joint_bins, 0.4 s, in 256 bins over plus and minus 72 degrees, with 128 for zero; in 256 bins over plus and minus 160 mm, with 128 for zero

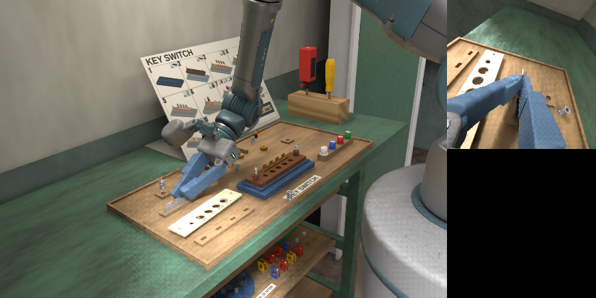R joints -12 56 106 69 63 21, 453 302 34, -33 77 -54, 92 39 0, 1. Torso joints 219. Camera -243 485 442, 85 -35 -40, -41 -91 -6

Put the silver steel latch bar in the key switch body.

130 122 131 125 129 130 0 128
